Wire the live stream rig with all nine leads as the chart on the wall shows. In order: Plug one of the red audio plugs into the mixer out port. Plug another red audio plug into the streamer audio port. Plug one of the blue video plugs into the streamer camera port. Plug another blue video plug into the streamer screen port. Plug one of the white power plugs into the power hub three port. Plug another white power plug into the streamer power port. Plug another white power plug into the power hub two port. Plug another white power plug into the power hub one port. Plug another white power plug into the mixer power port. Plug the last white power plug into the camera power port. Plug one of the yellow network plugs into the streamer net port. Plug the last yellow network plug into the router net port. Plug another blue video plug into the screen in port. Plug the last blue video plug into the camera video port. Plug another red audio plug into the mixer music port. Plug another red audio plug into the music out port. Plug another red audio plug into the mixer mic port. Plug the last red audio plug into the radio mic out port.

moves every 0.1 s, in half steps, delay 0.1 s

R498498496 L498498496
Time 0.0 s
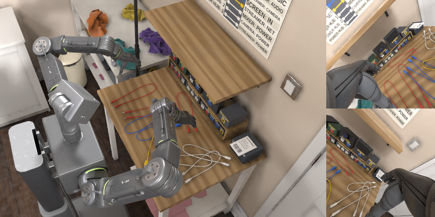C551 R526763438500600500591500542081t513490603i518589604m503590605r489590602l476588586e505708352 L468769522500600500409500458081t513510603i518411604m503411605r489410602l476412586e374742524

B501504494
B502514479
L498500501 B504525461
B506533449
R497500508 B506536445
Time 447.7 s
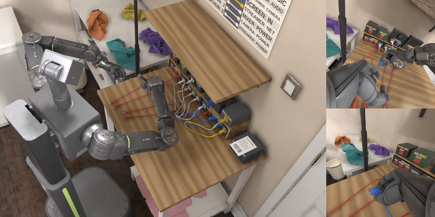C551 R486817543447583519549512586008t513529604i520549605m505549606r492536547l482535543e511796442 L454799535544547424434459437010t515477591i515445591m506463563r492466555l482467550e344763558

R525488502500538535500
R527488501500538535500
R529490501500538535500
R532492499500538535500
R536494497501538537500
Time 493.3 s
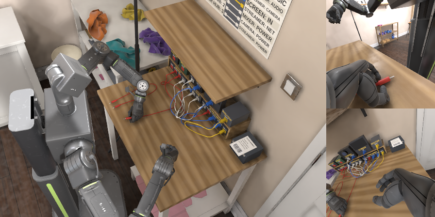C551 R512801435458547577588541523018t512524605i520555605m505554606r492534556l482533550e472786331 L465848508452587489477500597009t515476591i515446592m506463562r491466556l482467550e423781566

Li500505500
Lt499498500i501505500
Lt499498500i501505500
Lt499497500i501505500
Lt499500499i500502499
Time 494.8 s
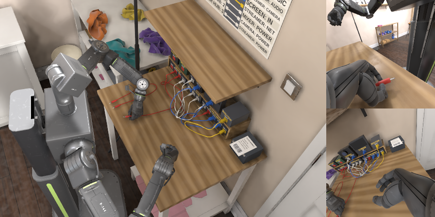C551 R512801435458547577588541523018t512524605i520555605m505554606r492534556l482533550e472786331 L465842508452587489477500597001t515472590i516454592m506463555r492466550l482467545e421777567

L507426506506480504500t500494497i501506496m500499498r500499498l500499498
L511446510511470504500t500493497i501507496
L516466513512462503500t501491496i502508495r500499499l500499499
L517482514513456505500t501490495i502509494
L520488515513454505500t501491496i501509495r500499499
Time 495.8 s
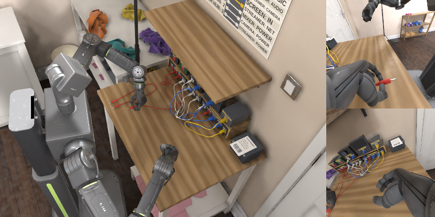C551 R512801435458547577588541523018t512524605i520555605m505554606r492534556l482533550e472786331 L471829513453586478435483574002t514472591i516454592m506462553r492464547l482465543e412770570

L520492515513450510500
L521492517512452512500
L521492517510452513500
L522492516508452514500
L522492515508452514500
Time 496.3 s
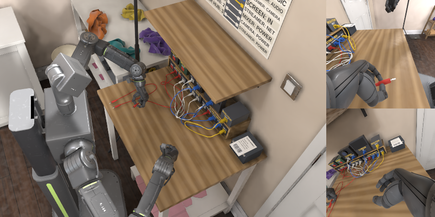C551 R512801435458547577588541523018t512524605i520555605m505554606r492534556l482533550e472786331 L475827516455584470417472548002t514472591i516454592m506462553r492464547l482465543e410769570

L520492515508452514500
L520492515506452515500e501488502
L520492515506450515500
L520492515506450515500
L518492516505452515500
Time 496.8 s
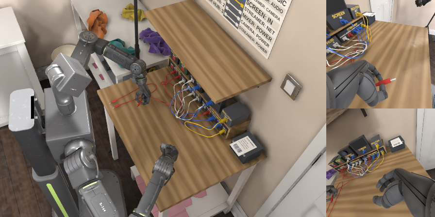C551 R512801435458547577588541523018t512524605i520555605m505554606r492534556l482533550e472787331 L480826518458581459409461517002t514472591i516454592m506462553r492464547l482465543e409767570

L518492516503452516500
L518492516500452515500
L519492514500452515500
L519492514500454515500
L519492514500454515500
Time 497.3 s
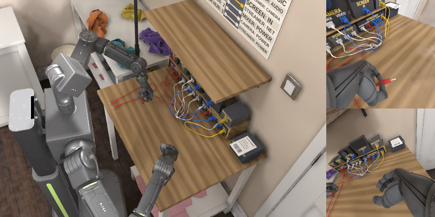C551 R512801435458547577588541523018t512524605i520555605m505554606r492534556l482533550e472787331 L484825521465577447414451487002t514472591i516454592m506462553r492464547l482465543e410766570

L520492515498454516500
L520492515497452514500
L518494516496452515500
L517494514496452515500
L517494514493452514500
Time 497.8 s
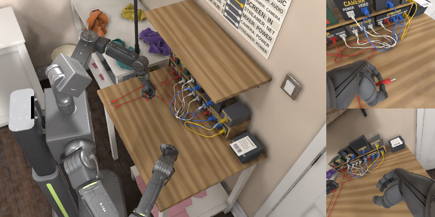C551 R512801435458547577588541523018t512524605i520555605m505554606r492534556l482533550e472787331 L488823524475573436427442462002t514472591i516454592m506462553r492464547l482465543e412766570

L517492514493452514500
L517492514492452512500t502495498i500505497
L517492514490452513500
L519492514490452511500
L519492514490452511500e509490500
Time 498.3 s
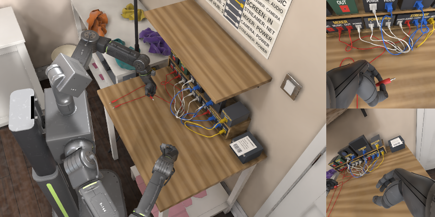C551 R512801435458547577588541523018t512524605i520555605m505554606r492534556l482533550e472787331 L493822527491567427448434445002t515473591i516454592m506462553r492464547l482465543e412766570

L519492514490452511500e508490499
L518492512487452510500
L516492513487452510500
L517494514486452508500
L517492514486452508500
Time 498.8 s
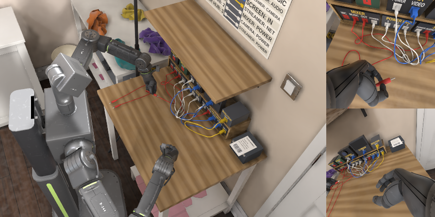C551 R512801435458547577588541523018t512524605i520555605m505554606r492534556l482533550e472786331 L497820529511561422473426438002t515473591i516454592m506462553r492464547l482465543e413765570

L519492514485454506500
L519492514485454505500
L518492512485452505500
L518492512485452505500
L518492512486452504500
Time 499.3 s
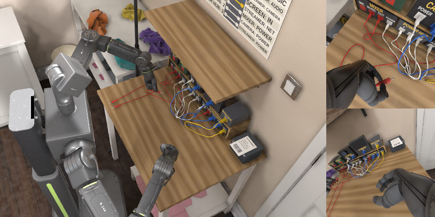C551 R512801435458547577588541523018t512524605i520555605m505554606r492534556l482533550e472786331 L502819532534554423496419441002t515473591i516454592m506462553r492464547l482465543e413765570

L519492514486452502500
L517494514485452500500
L516492513484452498500
L518492512484452498500
L516492517484454498500
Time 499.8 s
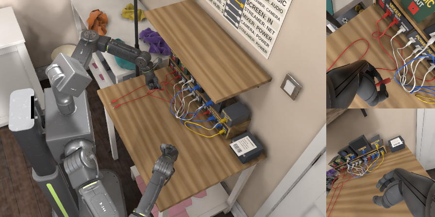C551 R512801435458547577588541523018t512524605i520555605m505554606r492534556l482533550e472786331 L507818535557547433514414452002t515473591i516454592m506462553r492464547l482465543e412766570

L516492526486456497500t500494497i501506497
L506494550488464498500
L497496573492474497500
L495498598495484498500
L498498612
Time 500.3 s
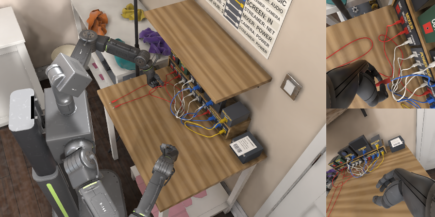C551 R512801435458547577588541523018t512524605i520555605m505554606r492534556l482533550e472786331 L509816544573541445524410464002t515472591i516454592m506462553r492464547l482465543e409766570

L521498613
L546498602t500493497i501507496e549498496
L569502583t501491497i502508496
L581506567t501490496i502509495
L581508552t501489495i502510494
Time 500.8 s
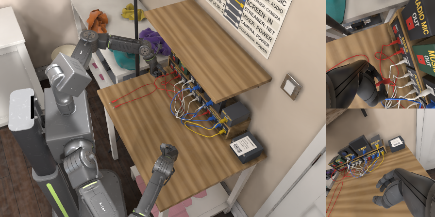C551 R512801435458547577588541523018t512524605i520555605m505554606r492534556l482533550e472786331 L516817564574540446524409466001t515472591i517454592m506462553r492464547l482465543e417766569

L572512541t501488494i500511493
L557512530
L540510522
L523506512t503488493
hold
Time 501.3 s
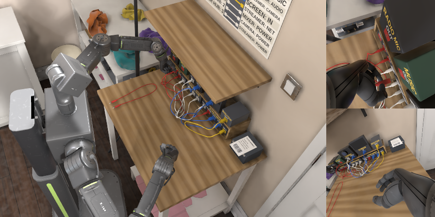C551 R512801435458547577588541523018t512524605i520555605m505554606r492534556l482533550e472786331 L528819572574540446524409466001t514472591i516454592m506462553r492464547l482465543e429768566

L504500500t502491495i501509495
Lt501494497i500505497
hold
hold
hold
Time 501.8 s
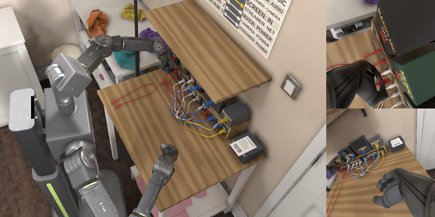C551 R512801435458547577588541523018t512524605i520555605m505554606r492534556l482533550e472786331 L530819572575540447524409465002t515472591i515454592m506462553r492464547l482465543e430769565

hold
L499496498500494500500
L502496499502488499500t501493497i501507497
L502496499501482497500
L503496501501482497500
L503496501501486497500i501507496
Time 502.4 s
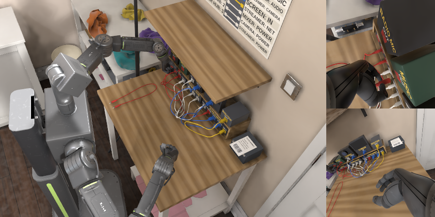C551 R512801435458547577588541523018t512524605i520555605m505554606r492534556l482533550e472786331 L530819572578540452526409466001t515472591i515454592m506462553r492464547l482465543e429768566

L505498502
L505498502
L505498502
L505498502
L505498502
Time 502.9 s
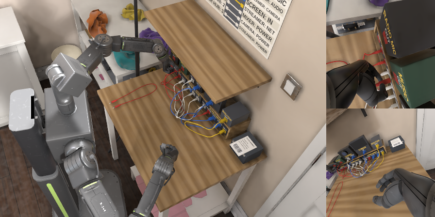C551 R512801435458547577588541523018t512524605i520555605m505554606r492534556l482533550e472786331 L531819573580540456527409467001t515472591i515454592m506462553r492464547l482465543e430768566

hold
hold
hold
hold
L500500500t501489495i502510494
L502500499t502487493i503512492
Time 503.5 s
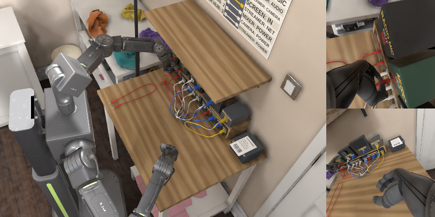C551 R512801435458547577588541523018t512524605i520555605m505554606r492534556l482533550e472786331 L532819574580540456527409467001t515472591i515454592m506462553r492464547l482465543e431768565

L504498500
L507498501t502485492i503514491
L511498504t502483490i503516489
L511498506t503481489i504518487
L513496505t504479487i505520485
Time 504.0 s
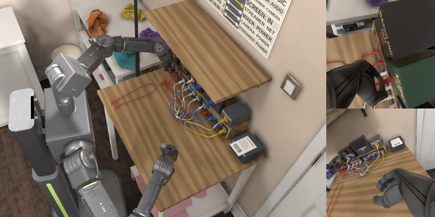C551 R511801435458547577588541523018t512524605i520555605m505554606r492534556l482533550e472786331 L533819574580540456527409467001t514471590i516454592m506462553r492464547l482465543e432769565

L511496506t504477484i505522482
L513496505t505475482i506523479
L514498507
hold
Li506524479
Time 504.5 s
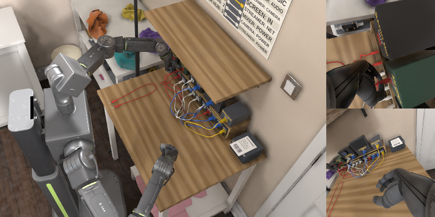C551 R511801435458547577588541523018t512524605i520555605m505554606r492534556l482533550e472787331 L535819575580540456527409467000t513470590i515453592m506462553r492464547l482465543e435769564

hold
hold
L502498499t506477484i506523481
L499498498t505481488i505520485m500500499
L497498497t504485492i504516490
Lt503487494i503514492
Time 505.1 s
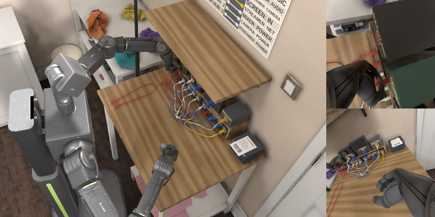C551 R512801435458547577588541523018t512524605i520555605m505554606r492534556l482533550e472787331 L535819575581540456527409467000t513470590i515454592m506462552r492464547l482465543e434769564

L496498495t503489495i503512493
Lt502490495i502511494
Lt502491496i502510495
Li502509495
Lt501492496
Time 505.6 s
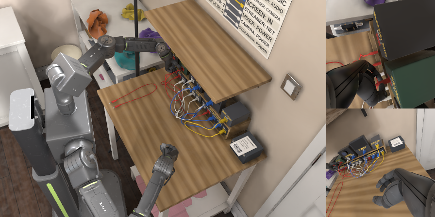C551 R512801435458547577588541523018t512524605i520555605m505554606r492534556l482533550e472786331 L535819575581540456527409467001t514471591i516454592m506462552r492464547l482465543e434769564

hold
Lt501493497i500509496
hold
Lt500495498i499507496
Lt500498499i499503498
Lt500501500i500500499
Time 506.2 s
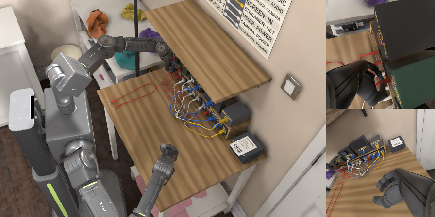C551 R512801435458547577588541523018t512524605i520555605m505554606r492534556l482533550e472786331 L535819575580540456527409467002t515472591i518453593m506462552r492464547l482465543e434769564

Lt500501500i501498500
Lt500502500i501498500
Lt500503500i500498500
Lt500506500i500493500m500500502r500501501l500501501
Lt500504500i499491499m500501505l500500502
Lt500501500i497494499r500502505l500501503
Li498499499m499500505r500501504l501502504
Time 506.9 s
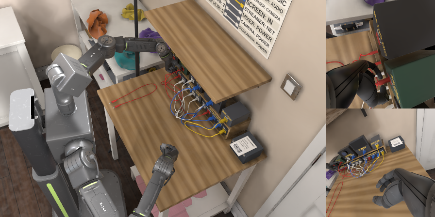C551 R512801435458547577588541523018t512524605i520555605m505554606r492534556l482533550e472786331 L535819575580540456526409467012t515478591i518444592m506463555r492465548l481465544e434769564

L496498500i498501500m499500505l501502504
L492496501i499501500m500500505r500499503l500500502
L484492503l500500502
L469484505r500500502
L452476505r500500502
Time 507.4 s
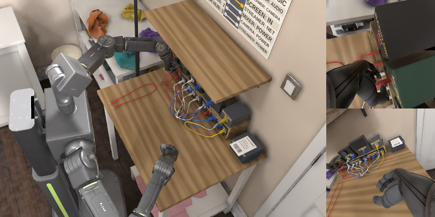C551 R512801435458547577588541523018t512524605i520555605m505554606r492534556l482533550e472786331 L534818575581540456527409467010t515477591i515444592m506463562r492465553l482467549e432768565

L429468498l500500501e431476526
L414466487r500501501
L403472472
L403480463
L421488463
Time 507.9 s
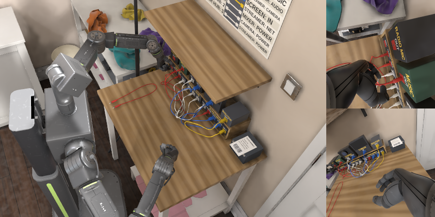C551 R512801435458547577588541523018t512524605i520555605m505554606r492534556l482533550e472787331 L519813573581540456527409467010t515477591i515444592m506463562r492466555l482467550e415765570

L441494469
L464498478
hold
hold
L495498498
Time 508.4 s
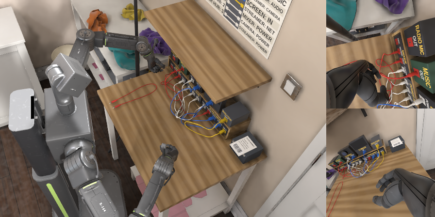C551 R512801435458547577588541523018t512524605i520555605m505554606r492534556l482533550e472787331 L510812569581540456526409467010t515477591i515444592m506463562r492466555l482467550e407764570

hold
hold
L497496488504506500500
L494494476508514499500
L492492456514528496500
L487488436521542493500
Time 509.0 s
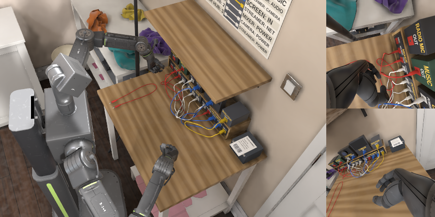C551 R512801435458547577588541523018t512524605i520555605m505554606r492534556l482533550e472787331 L510812567579541454525410464010t515477591i515444592m506463562r492466555l482467550e406764570

L484486418526554491500
L482484403529562487500
L481482397530566483500
L481482395531568480500
L480482393527568477500
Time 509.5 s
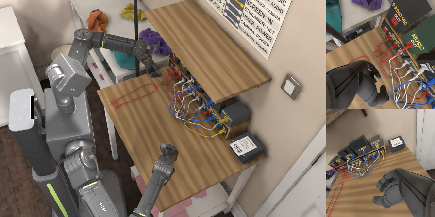C551 R512801435458547577588541523018t512524605i520555605m505554606r492534556l482533550e472787331 L506810550561545435501418443010t515477591i515444592m506463562r492466555l482467550e404764570

L480482393526566475500
L481482391523566473500
L480482389521566469500
L480482384518568466500
L479482382515568463500e513498501
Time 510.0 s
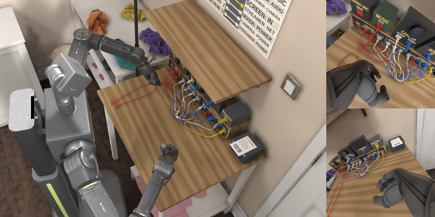C551 R512801435458547577588541523018t512524605i520555605m505554606r492534556l482533550e472787331 L502806528537550421460432438010t515477591i515444592m506463562r492466555l482467550e404765570

L479482382510568463500e518498501
L479480382506566463500e524498500
L479482387502562464500
L481482397498556466500
L484486418497546473500
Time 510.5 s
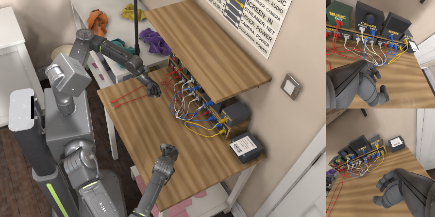C551 R512801435458547577588541523018t512524605i520555605m505554606r492534556l482533550e472787331 L498803505512549414423450461010t515477591i515444592m506463562r492466555l482467550e408765570

L489490439498534479500
L493494464
L496496480
hold
hold
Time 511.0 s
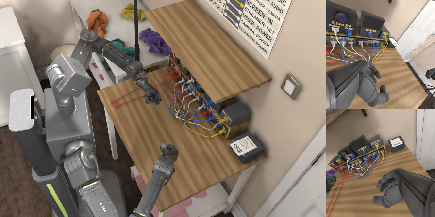C551 R512801435458547577588541523018t512524605i520555605m505554606r492534556l482533550e472787331 L496802495501547412412459477010t515477591i515444592m506463562r492466555l482467550e411765570

hold
B500500501
B501504510
B503510527
B505516545
B506520557
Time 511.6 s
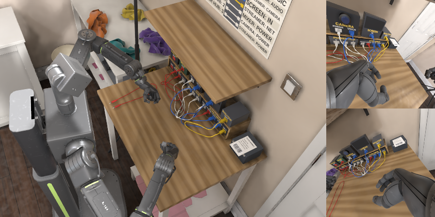C551 R512801443454547575587541528018t512524605i520555605m505554606r492534556l482533550e480787341 L493801502506548412413459472010t515477591i515444592m506463562r492466555l482467550e402765574

B506522561
L496498502499500498500 B506521557
B505517547
B503511531
hold
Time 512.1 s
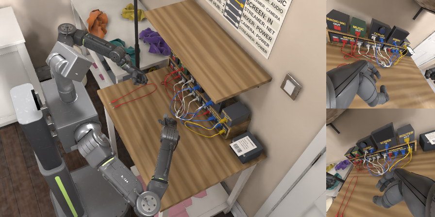C551 R508801477440547564580541544018t512524605i520555605m505554606r492534556l482533550e496787367 L478802531523547415420459456010t515477591i515444592m506463562r492466555l482467550e376765582

hold
hold
hold
hold
hold
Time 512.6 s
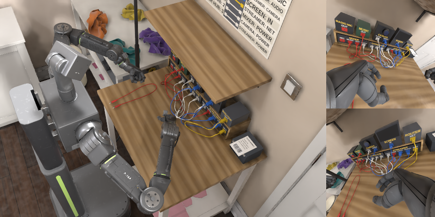C551 R508801478439547564579541545018t512524605i520555605m505554606r492534556l482533550e496787367 L477802532524547415420460455010t515477591i515444592m506463562r492466555l482467550e376765582

hold
hold
R499502498 L499500498
R497512499e501514502 L497512499e502514499
R497530499e501532502 L497530499e502532499
